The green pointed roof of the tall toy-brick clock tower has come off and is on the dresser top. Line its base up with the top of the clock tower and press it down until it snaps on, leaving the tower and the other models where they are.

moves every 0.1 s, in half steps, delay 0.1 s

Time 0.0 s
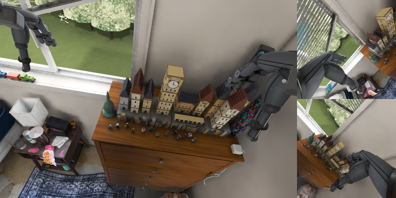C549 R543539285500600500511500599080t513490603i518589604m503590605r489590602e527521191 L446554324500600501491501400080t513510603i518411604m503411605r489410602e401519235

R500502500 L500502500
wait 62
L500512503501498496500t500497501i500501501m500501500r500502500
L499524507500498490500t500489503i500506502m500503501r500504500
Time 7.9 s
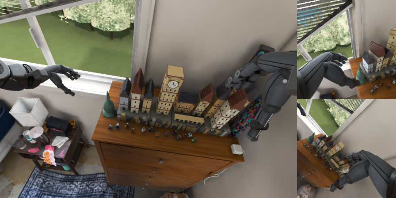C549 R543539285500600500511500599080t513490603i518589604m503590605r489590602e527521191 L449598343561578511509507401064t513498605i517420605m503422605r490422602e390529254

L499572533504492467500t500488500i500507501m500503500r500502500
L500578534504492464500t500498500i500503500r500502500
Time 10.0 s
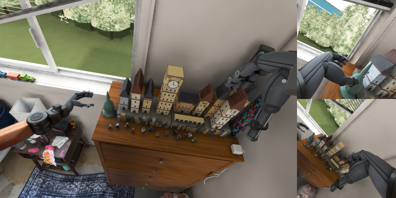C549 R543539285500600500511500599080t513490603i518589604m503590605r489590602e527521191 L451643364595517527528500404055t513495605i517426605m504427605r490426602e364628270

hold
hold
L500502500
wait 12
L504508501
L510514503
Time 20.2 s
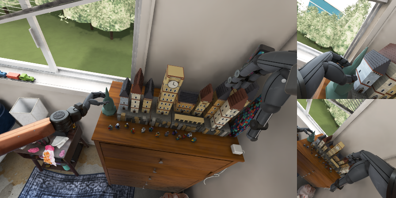C549 R543539285500600500511500599080t513490603i518589604m503590605r489590602e527521191 L468643368594518529529500404030t513486605i517445605m503442605r490440602e376631279

L494408498
L494400498500502500500e477404515
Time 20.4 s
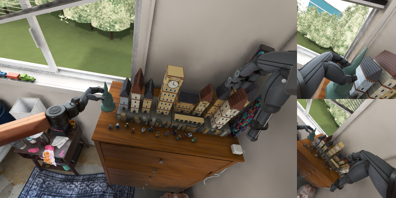C549 R543539285500600500511500599080t513490603i518589604m503590605r489590602e527521191 L467633368594518529530500404030t513486605i517445605m503442605r490440602e373623281

L495396496
L495396496
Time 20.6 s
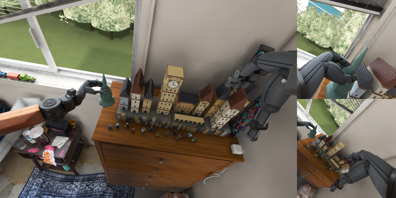C549 R543539285500600500511500599080t513490603i518589604m503590605r489590602e527521191 L466622368594518529529500404030t513486605i517445605m503442605r490440602e371613283

L495394496
L495396496
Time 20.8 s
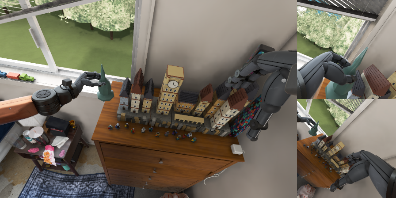C549 R543539285500600500511500599080t513490603i518589604m503590605r489590602e527521191 L466610368594518529529500404030t513486605i517445605m503442605r490440602e370602284

L500394497
L507396498
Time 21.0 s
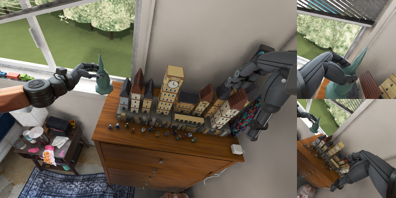C549 R543539285500600500511500599080t513490603i518589604m503590605r489590602e527521191 L465598368594517529529500404030t513486605i517445605m503442605r490440602e369591283

L518400500
L534404500500502500500e538404495
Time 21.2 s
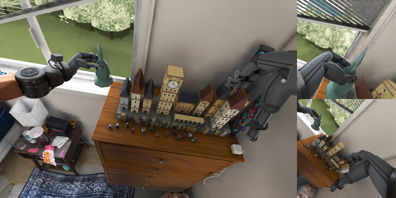C549 R543539285500600500511500599080t513490603i518589604m503590605r489590602e527521191 L466586368594517529529501404030t513486605i517445605m503442605r490440602e370579282

L553412502e551414501
L567424506e565424507
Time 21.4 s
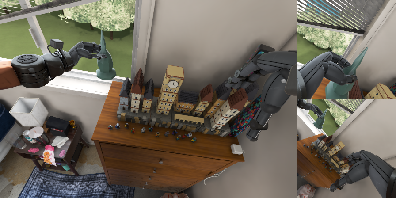C549 R543539285500600500511500599080t513490603i518589604m503590605r489590602e527521191 L469578368594517528528500404030t513486605i517445605m503442605r490440602e374569282

L582442508e574442517
L593456507e580458522
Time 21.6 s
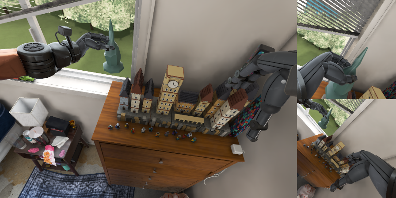C549 R543539285500600500511500599080t513490603i518589604m503590605r489590602e527521191 L479568368595517528528501404030t513486605i517445605m503442605r490440602e381561283

L600472507e585476529
L605486508e588492531
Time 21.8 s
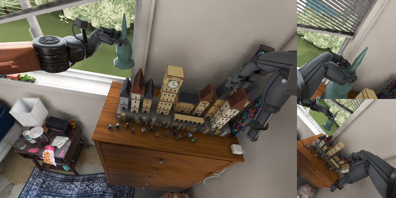C549 R543539285500600500511500599080t513490603i518589604m503590605r489590602e527521190 L489563369595517528528501404030t513486605i517445605m503442605r490440602e389557285

L606496510e590502533
L606504510e592508530
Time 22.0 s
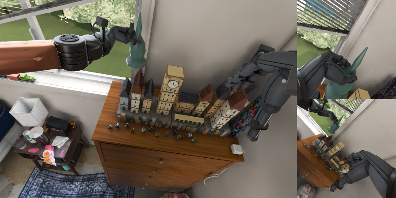C549 R543539285500600500511500599080t513490603i518589604m503590605r489590602e527521191 L498562370595517528528501404030t513486605i517445605m503442605r490440602e399556289

L606506510500500500500e596514525
L605508508
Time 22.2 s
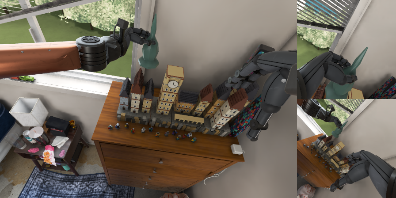C549 R543539285500600500511500599080t513490603i518589604m503590605r489590602e527521190 L513562372595517528528501404030t513486605i517445605m503442605r490440602e409558293

L597508508
L589506506
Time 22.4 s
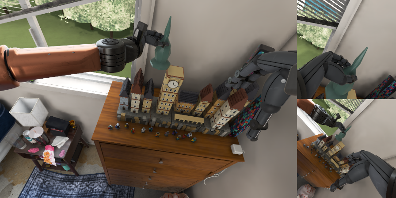C549 R543539285500600500511500599080t513490603i518589604m503590605r489590602e527521190 L524563373595517527528501404030t513486605i517445605m503442605r490440602e420560295

L571506505
L557506503
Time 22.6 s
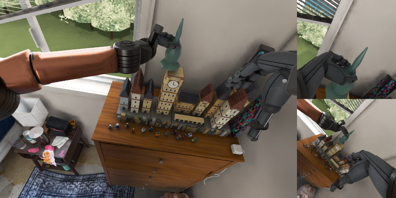C549 R543539285500600500511500599080t513490603i518589604m503590605r489590602e527521191 L534563373595517527528501404030t513486605i517445605m503442605r490440602e430562295

L539504503
L524502502
